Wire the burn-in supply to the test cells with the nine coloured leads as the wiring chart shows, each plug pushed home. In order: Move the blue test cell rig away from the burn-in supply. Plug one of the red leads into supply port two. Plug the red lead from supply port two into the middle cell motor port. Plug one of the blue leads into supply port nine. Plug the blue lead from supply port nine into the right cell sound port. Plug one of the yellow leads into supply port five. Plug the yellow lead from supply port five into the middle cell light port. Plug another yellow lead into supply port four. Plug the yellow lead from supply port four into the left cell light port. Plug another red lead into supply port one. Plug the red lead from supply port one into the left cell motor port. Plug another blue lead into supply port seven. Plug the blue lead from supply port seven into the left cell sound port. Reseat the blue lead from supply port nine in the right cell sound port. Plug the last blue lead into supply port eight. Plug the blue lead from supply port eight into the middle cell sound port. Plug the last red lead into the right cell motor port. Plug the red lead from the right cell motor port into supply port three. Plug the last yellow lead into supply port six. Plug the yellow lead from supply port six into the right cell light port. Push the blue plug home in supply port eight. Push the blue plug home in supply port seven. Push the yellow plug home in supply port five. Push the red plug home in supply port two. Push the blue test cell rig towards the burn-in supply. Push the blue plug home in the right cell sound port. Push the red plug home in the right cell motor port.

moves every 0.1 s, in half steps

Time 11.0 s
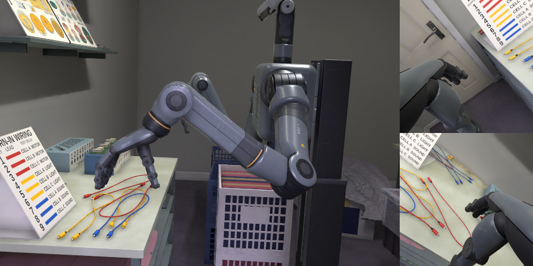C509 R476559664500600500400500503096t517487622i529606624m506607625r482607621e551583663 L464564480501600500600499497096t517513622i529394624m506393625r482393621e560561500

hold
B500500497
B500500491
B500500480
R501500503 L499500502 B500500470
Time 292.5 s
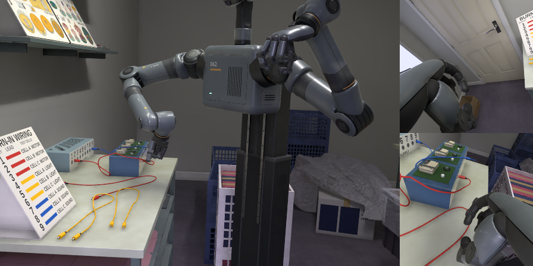C509 R454594667464593499517508598011t517527607i526565609m506544575r487540567e428513706 L548500516484598489580519556010t518472607i526435609m506456575r487460567e617530564

R499500504500502500500 L504500501 B500500504
R499500504 L509500501500498500500 B500500508
R501500506500502500500 L513500502 B500500511
R502500508500502500500 L516500501500498500500 B500500514
R501500513500504500500 L514500500500496500500 B500500516
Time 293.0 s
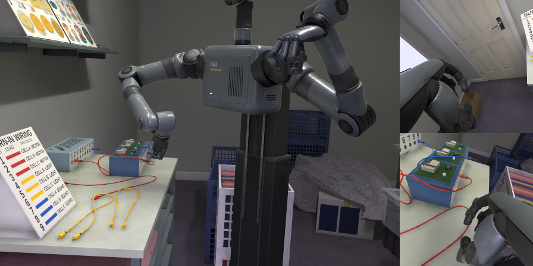C509 R454594665464593498516508598011t517527607i526565609m506544575r487540567e427513704 L557499516485598488577519560010t518472607i526435609m506456575r487460567e621531567

R500500517500504500500 L513500499 B500500518
R499500519500506500500 L510500500 B500500519
R500500522500506500500 L509500501500498500500 B500500521
R500500524500508500500 L506500502 B500500522
R502500526500508500500 L506500502 B500500523
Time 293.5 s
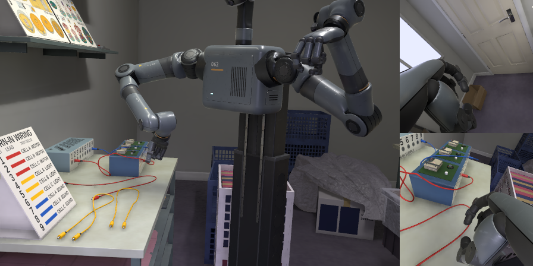C509 R454594663464593498514508599011t517527607i526565609m506544575r487540567e425511699 L570500517486598487571519568010t518472607i526435609m506456575r487460567e628532574

R501500527500508500500 B500500522
R500500529500508500500 B500500522
R500500529500510500500 B500500522
R500500529500510500500 B500500521
R500500529500508500500 L498498499 B500500520
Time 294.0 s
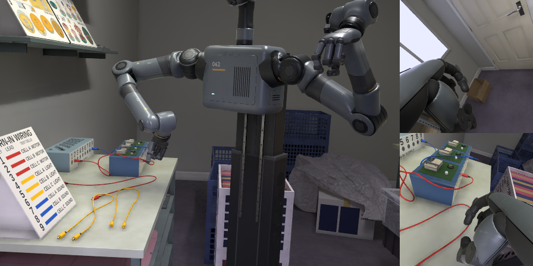C509 R454594663464593498514508599011t517527607i526565609m506544575r487540567e423507695 L583500520487598486565519573010t518472607i526435609m506456575r487460567e635532581

R501500527500508500500 L496498499 B500500518
R502500526500508500500 L493500500 B500500516
R500500524500506500500 L491500499500502500500 B500500513
R498500521501506498500 L489500498 B500500510
R500500517501506498500 L488500497500502500500 B500500508
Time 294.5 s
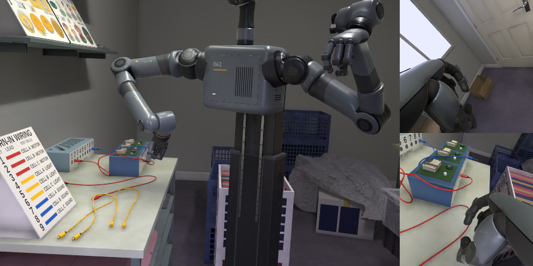C509 R454594665464593498516508598011t517527607i526565609m506544575r487540567e422504693 L588499521487598485562519576010t518472607i526435609m506456575r487460567e640531585

R500500514500504500500 L488500497500502500500 B500500505
R499500512 L488500497500502500500
R502500508500502500500 L488500497500504500500
R500500507 L489500498
R499500504500502500500 L494500498
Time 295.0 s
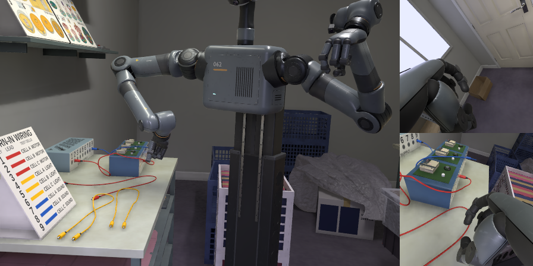C509 R454594667464593499517508598011t517527607i526565609m506544575r487540567e422503694 L586500520487598486563519575010t518472607i526435609m506456575r487460567e640530584

hold
hold
R498474489500494500500
R495448472500488500500
R489440442500474500500
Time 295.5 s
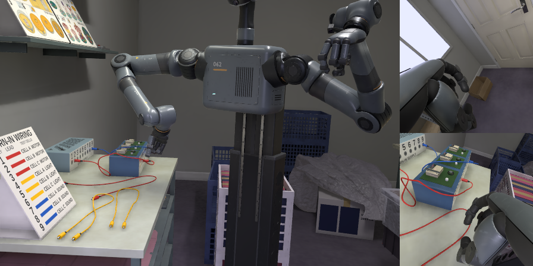C509 R453587663465593496511508599011t517527607i526565609m506544575r487540567e421500694 L586499520487598486563519575010t518472607i526435609m506456575r487460567e640530584

R485442412501460498500
R484454392501454498500
R484468382500450500500e491500414
R484480378500448500500e494482399
R488490380502448501500e500476398
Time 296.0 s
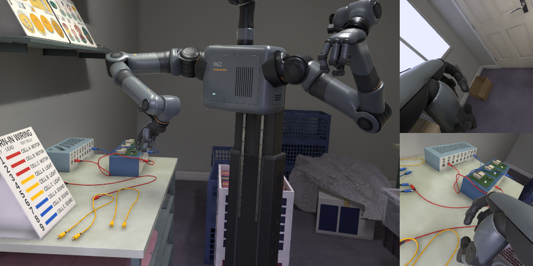C509 R449577632471594482466508594011t517527607i526565609m506544575r487540567e419499675 L586500520487598486563519575010t518472607i526435609m506456575r487460567e640530584

R490496380502450501500e506472402
R493502379500450500500e512480416
R495508380500452500500
R497516384501452498500
R500522384501452498500
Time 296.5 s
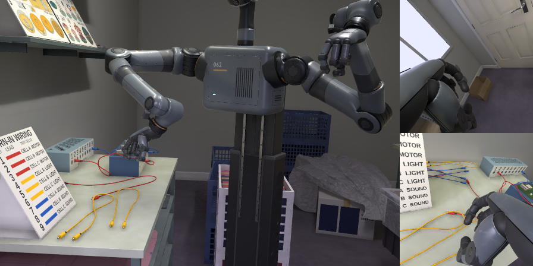C509 R448580599482594472427506568011t517527607i526565609m506544575r487540567e423496652 L586500520487598486563519575010t518472607i526435609m506456575r487460567e640530584

R501530385498452499500
R505538387498454499500
R505546390500456500500
R506558395500460500500
R509572405498464499500
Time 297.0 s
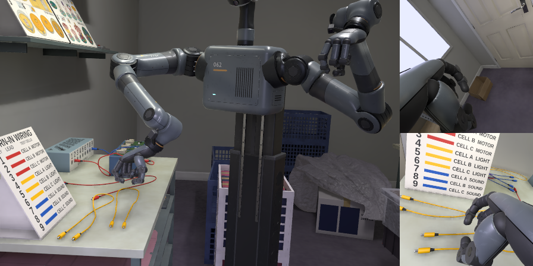C509 R450593568495595469406506534011t517527607i526565609m506544575r487540567e431501636 L586500520487598486563519575010t518472607i526435609m506456575r487460567e640530584

R508584421498470499500
R506588438498478499500
R504578462498486499500
R502558482498494499500
R501532496
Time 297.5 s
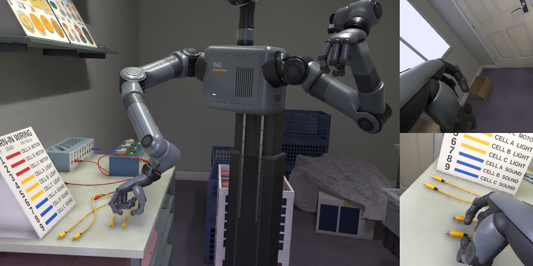C509 R451612555500595468402506520011t517527607i526565609m506544575r487540567e441513627 L586500520487598486563519575010t518472607i526435609m506456575r487460567e640530584

hold
hold
hold
R498510496499494504500
R497518493500488507500
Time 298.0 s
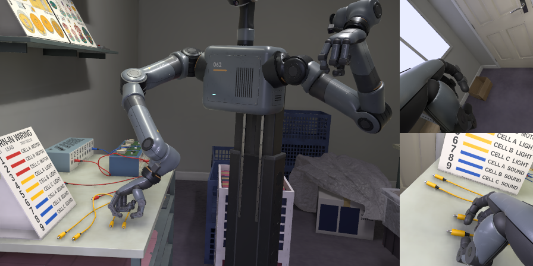C509 R451614555499594467401505516011t517527607i526565609m506544575r487540567e442514627 L586500520487598486563519575010t518472607i526435609m506456575r487460567e640530584

R496520495500488507500
R497522498499490504500
R499522497
R498518499
R500510500499500502500
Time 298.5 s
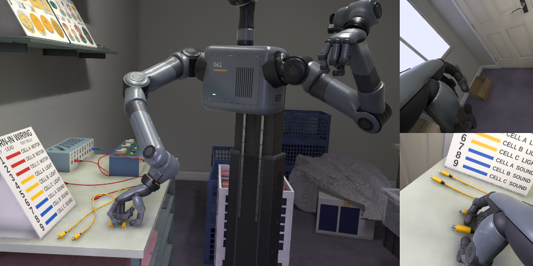C509 R450619554498594467401502511010t517527607i526564608m506544575r487540567e444517626 L586499520487598486563519575010t518472607i526435609m506456575r487460567e640530584

R499506502
hold
Rt500502501i500498501
Rt500504501i499496501
Ri499495500
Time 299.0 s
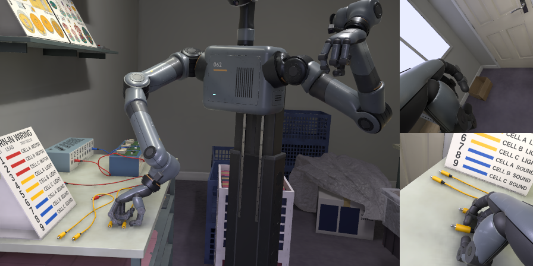C509 R451619554498594467401502511007t517529607i525562609m506544575r487540567e445518626 L586500520487598486563519575010t518472607i526435609m506456575r487460567e640530584

Ri499494499
Rt500502500i500494499
Rt500502500i500495500
Rt500502500i500495500
Rt500498500i500500501
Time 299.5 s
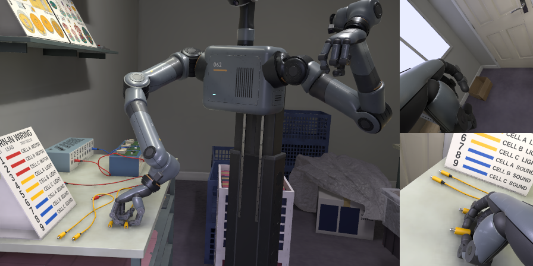C509 R450619554498594467401502511001t518532607i525555609m506544575r487540567e445518626 L586500520487598486563519575010t518472607i526435609m506456575r487460567e640530584

Rt500501500i500499499m500500499r500500499
Rt500502499i500498498m500500497r500500497
hold
Rt500504499i500496498m500500497r500500497
Rm500500497r500500497
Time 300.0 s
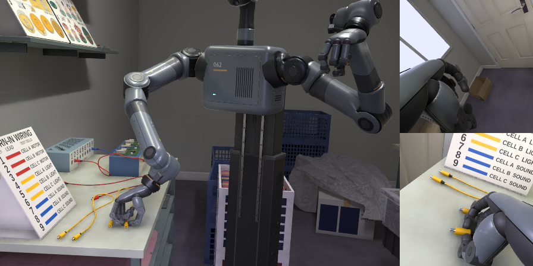C509 R450619554498594467401502511001t518532607i525555608m506544572r487540563e445518626 L586500520487598486563519575010t518472607i526435609m506456575r487460567e640530584

Rm500500497r500500497
Ri500497499m500500497r500500497
Rt500505499i499496499m500500497
Rt501509497i500492496m500500497r500501498
Rt501513495i499489493m500500497r500501498
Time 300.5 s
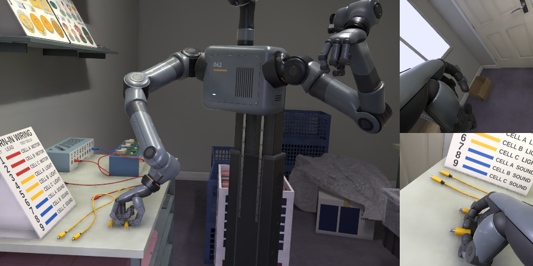C509 R450619554498594467401502511000t517533607i525554608m506544567r487541560e445518626 L586500520487598486563519575010t518472607i526435609m506456575r487460567e640530584

Ri499489493m500500497
R500500500t502513495i499488493m500501498r500501498
R499492502m500501498
R499478502
R497458505500502500500t502509496i499491494r500501499
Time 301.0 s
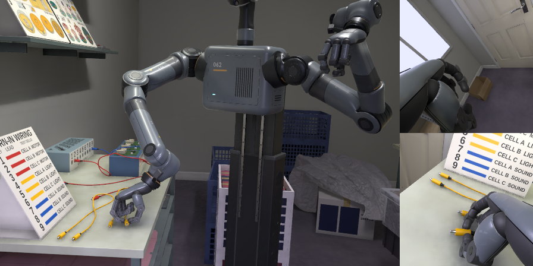C509 R450616554498594467401502511000t516534607i525554609m506545564r487542557e444516626 L586500520487598486563519575010t518472607i526435609m506456575r487460567e640530584

R491442516500504500500t502505498i499494497r500501499
R479428541500508500500i500493496
R464420570501512498500t503507497i499492495
R455430590499518497500t503509496i499491494
R451442604499520497500t503510495i499490493
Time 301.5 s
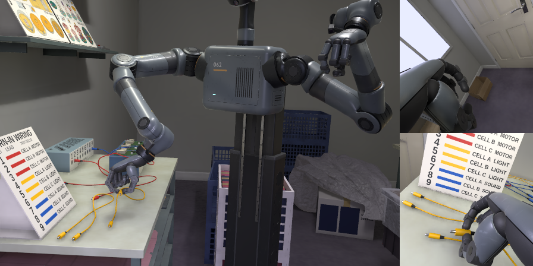C509 R442597571495594467403503522000t516534607i525554609m506545564r486543556e431502637 L586500520487598486563519575010t518472607i526435609m506456575r487460567e640530584

R449454610501522498500t503512495i499489493
R448460612501522498500t503513494i499488492
R447466614501522498500
R447472614499522497500
R446476618499524497500
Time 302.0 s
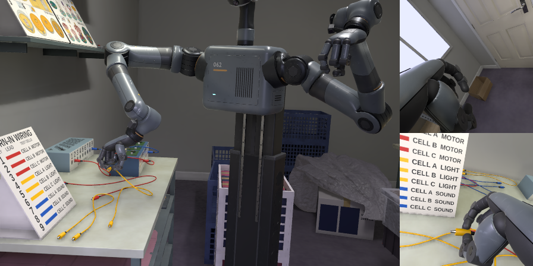C509 R427587602491594467409505541000t516534607i525554609m506545564r486543556e420490663 L586500520487598486563519575010t518472607i526435609m506456575r487460567e640530584

R448478619501524498500
R448478619501524498500
R449480620501524498500
R449484620501524498500t504511495i499489493
R449486620499524497500t503507497i499493495
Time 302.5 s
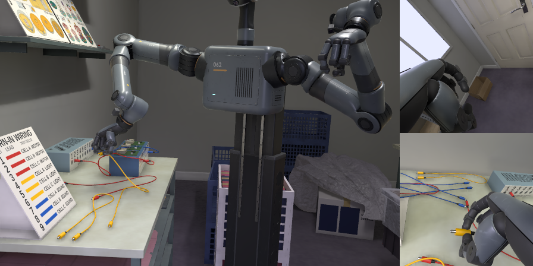C509 R413582634485594470421507561000t516534607i525554609m506545564r486543556e422480694 L586500520487598486563519575010t518472607i526435609m506456575r487460567e640530584

R451486621499524497500t503505498i499494497
R452486620500524500500i500494496
R453488623501526498500
R453490623499526497500
R454492624498526499500
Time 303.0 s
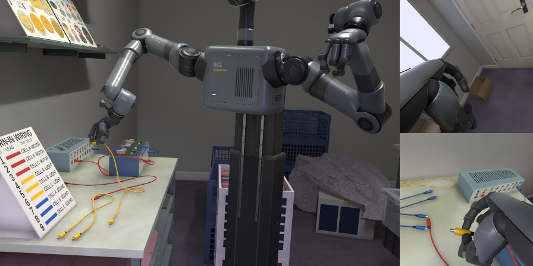C509 R400578667480594473438509578000t517533608i525554609m506545564r486543556e437472719 L586500520487598486563519575010t518472607i526435609m506456575r487460567e640530584

R455494622498526499500e559480555
R455494622499526497500e554484544
R456496620498528499500e547488534
R457498623498528499500
R458498622498528499500
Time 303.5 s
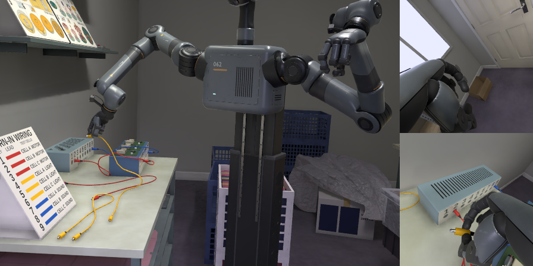C509 R387577700475594477460512591000t517533608i525554609m506545564r486543556e451467731 L586500520487598486563519575010t518472607i526435609m506456575r487460567e640530584

R460500623498528499500
R460500623498530499500e512498508
R461504624498532499500t502507497i499493496e502506504
R464506621498532499500t502508496i499492495e491506496
R467510623498534499500t502509496i499491494e480510491
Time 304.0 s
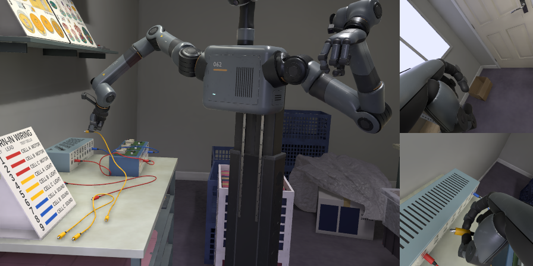C509 R376579734470594483488514598000t517533607i525554609m506545564r486543556e453467732 L586499520487598486563519575010t518472607i526435609m506456575r487460567e640530584

R469516619497536501500t502511495i499490493e463510477
R477528612497540501500t503512495i499489493e442514458
R491540595497542501500t503513494i499488492e435524450
R519554530496538502500e449522461
R549568468496530502500
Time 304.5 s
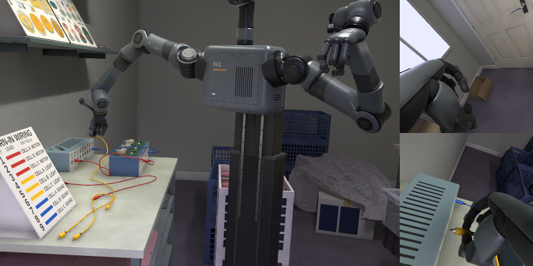C509 R375590755465593492524517595000t517534607i525554609m506545564r486543556e439472722 L585499521487598486564519575010t518472607i526435609m506456575r487460567e640530584

R551574443499516502500 L503502499
R536572452500506500500t503509496i499491494
R519568472t502505498i499494496
R507560493
R500534500t502506497i499493496e488528492
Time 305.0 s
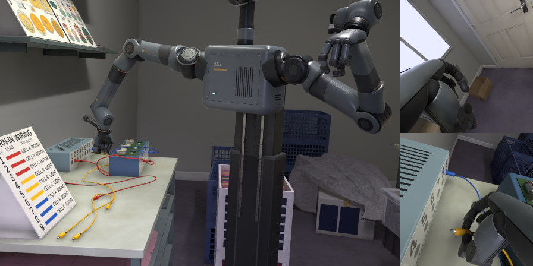C509 R382608747465593493529518594000t517533608i525554609m506545564r486543556e431482715 L586500520487598486563519575010t518472607i526435609m506456575r487460567e640530585

R500510500t502508497i499492495
Rt502507497i499493496
Rt502506497i499494496
hold
hold
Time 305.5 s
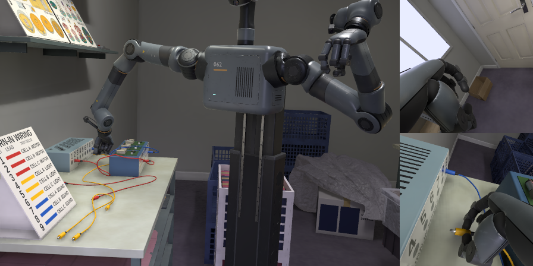C509 R382608747465593493529518594000t517533607i525554609m506545564r486543556e431483715 L586500520487598486563519575010t518472607i526435609m506456575r487460567e640530584

Rt502506498
R498500499
hold
hold
hold
hold
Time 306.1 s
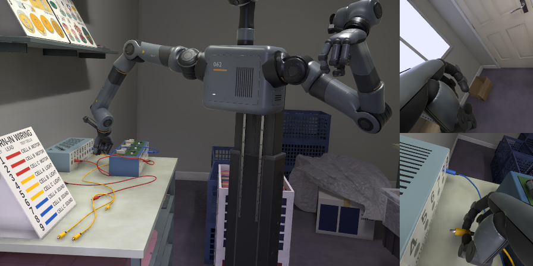C509 R382608746465593493529518594000t517533607i525554609m506545564r486543556e431483715 L586500520487598486563519575010t518472607i526435609m506456575r487460567e640530584

R489506502500506500500t503509496i500491495
R478512504500510500500t503510496i499491494
R472514505500512500500
R471512504499512502500 L498500499
R473508504501508503500t503511495i499489493
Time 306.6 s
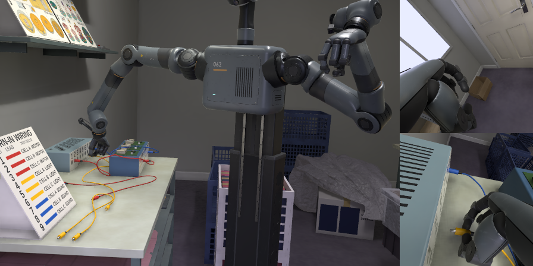C509 R376611748464593496537518591000t517533607i525554609m506545564r486543556e429489713 L586500520487598486563519575010t518472607i526435609m506456575r487460567e640530584

R477502501502504501500t503513494i499488492
Rt503512494
R497498501t502510496i499490494
R500500500
hold
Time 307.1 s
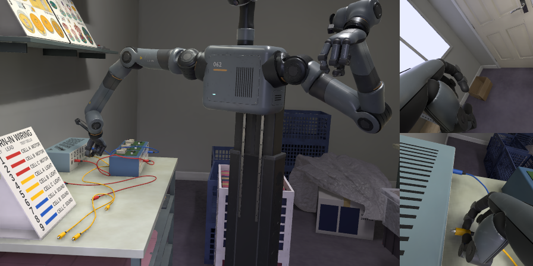C509 R373611748464593498539517591000t517534607i525554609m506545564r486543556e428491712 L586500520487598486563519575010t518472607i526435609m506456575r487460567e640530584

hold
R500500500498498496500
R497498501498498492500
R494496501499498487500
R493496500497496483500
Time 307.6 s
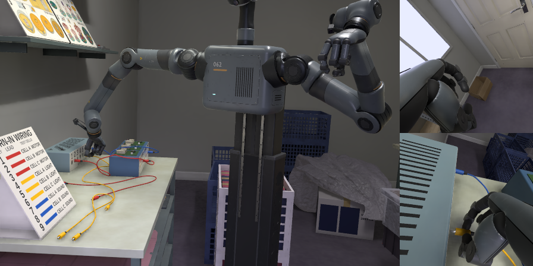C509 R372611748469595496538516591000t517534608i525554609m506545564r486543556e428492712 L586500520487598486563519575010t518472607i526435609m506456575r487460567e640530584

R488498499498496489500
R484498499
hold
R494498498500500500500t503510496i499489493
R495500497t504512494i499487491 L500500500
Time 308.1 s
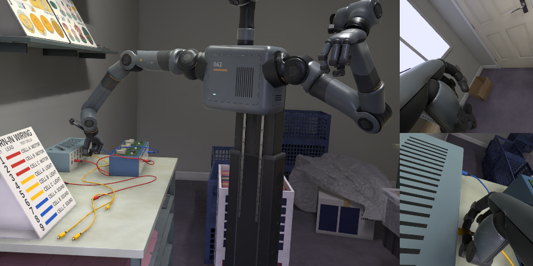C509 R371610748475597495538514592000t517534607i525554609m506545564r486543556e428494711 L586500520487598486564519575010t518472607i526435609m506456575r487460567e640530584

Rt504515493i499486490
Rt505516491i499484488
R495500497t505518490i499482486
R491500496t505520489i498481485
R486500493
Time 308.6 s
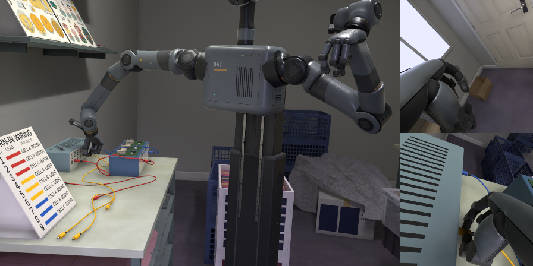C509 R370610748475597495538514592000t517534607i525554609m506545564r486543556e427494711 L586500520487598486564519575010t518472607i526435609m506456575r487460567e640530584

R481500492
R476498493
R476498493
R478500490
R485500494 L496498499
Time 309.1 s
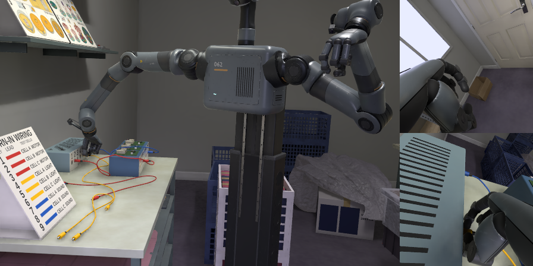C509 R369610748476597496538514591000t515536607i525555609m506545564r486543556e427496711 L586500521487598486564519575010t518472607i526435609m506456575r487460567e640530584

R491500499t507517491
R497502498t503509496i499490494
R497500498t500500499i500499500
R497500498t500499500i500501500
Rt500498500i500501500
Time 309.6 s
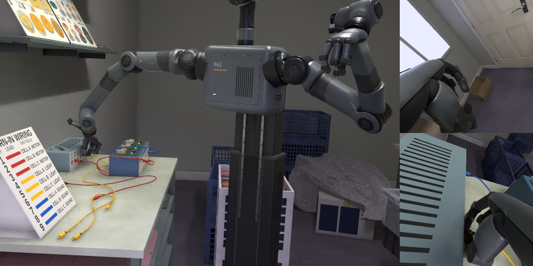C509 R369610748475597495538514592000t515535607i525556610m506545564r486543556e427495711 L586499520487598486563519575010t518472607i526435609m506456575r487460567e640530584

R496502499t500498500i500502500 L496500499
Rt500496500i500503499
hold
Rt500499500
Rt500501500
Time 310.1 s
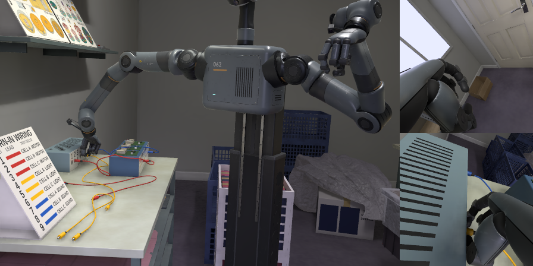C509 R368610748475597495537515592005t515531607i525560609m506545564r486543556e427495711 L586499520487598486563519575010t518472607i526435609m506456575r487460567e640530584

Ri500501500m500500501r500500501
R502490501t501501500m500499505r500499505
R504478501i500501500m500500506
R514472500t502496501i501505500m500500506r500499505
R532474500m500500506r500499505
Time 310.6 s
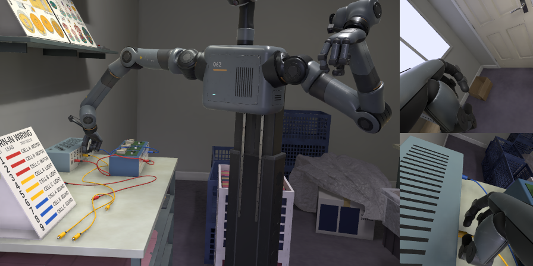C509 R371606748474597495537515592007t517531607i525563609m506545570r487542562e428491712 L586499520487598486563519575010t518472607i526435609m506456575r487460567e640530584

R549478499m500499505r500499505
R563482500t500498500m500499504r500499504
R562484498t500499500 L500500500
R549488499
R531492497 L500500500
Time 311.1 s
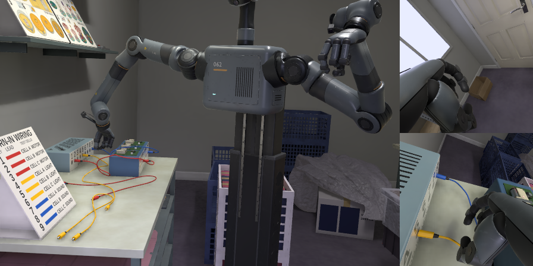C509 R385601748474596495537515592010t517528608i526565609m506544575r487541567e433479717 L586500520487598486563519575010t518472607i526435609m506456575r487460567e640530584

L500500500
hold
hold
hold
hold
R502500501
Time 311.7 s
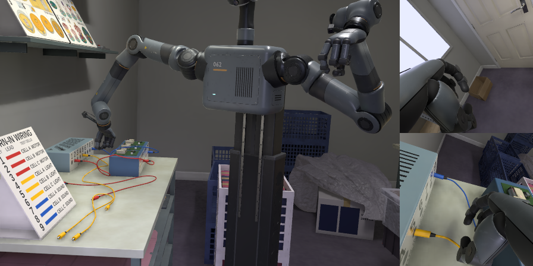C509 R386601747475597495537515592010t517528608i526565609m506544575r487541567e434478718 L586500520487598486563519575010t518472607i526435609m506456575r487460567e640530584

R503500502
R505500503
hold
hold
R496500499
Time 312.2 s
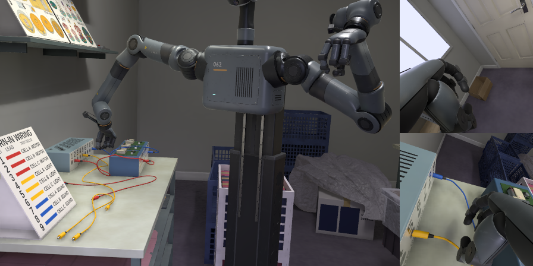C509 R386601748475597495537515592010t517528608i526565609m506544575r487541567e434478718 L586500520487598486563519575010t518472607i526435609m506456575r487460567e640530584

R478504500501494503500t500502499i500498499
R460508499499488504500t501504499i500496499m500500497r500500498
R448512498499486504500t500501500i500499500m500501500r500499500
R448512498501486506500m500500501
R452514499501486506500r500500501
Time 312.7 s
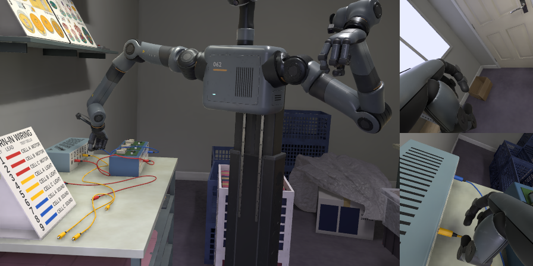C509 R375604747472596492526516595008t517530607i525564609m506544575r487540566e431483716 L586500520487598486563519575010t518472607i526435609m506456575r487460567e640530584

R455518498501488506500 L500500500
R472520498501492503500t500499500
R488522499
R496522499
R497520501
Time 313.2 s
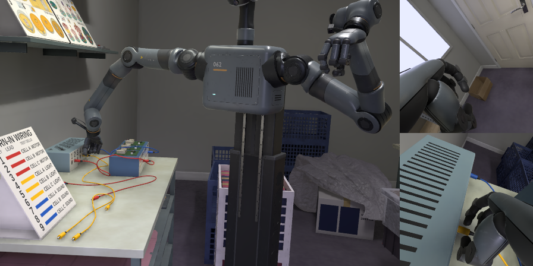C509 R369610747471595491522516596009t517529607i526564609m506544575r487540567e429490713 L586500520487598486563519575010t518472607i526435609m506456575r487460567e640530584

R500512500
R500504500
hold
Rt500503500i500498500
Rt500505500i500495500
hold
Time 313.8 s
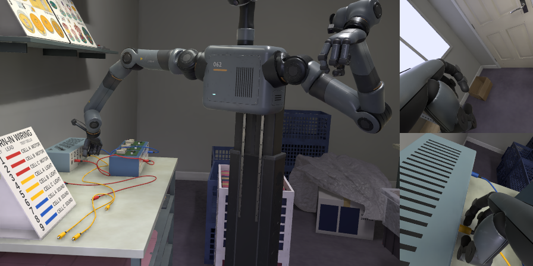C509 R369611747471595491522516596006t517531607i525562609m506544575r487540567e428492713 L586500520487598486563519575010t518472607i526435609m506456575r487460567e640530584

Ri500495500
Rt500502500i500495500
Ri500501500
R499500497t500498500i500499500
Rt501506497i499493496m500500498r500500499
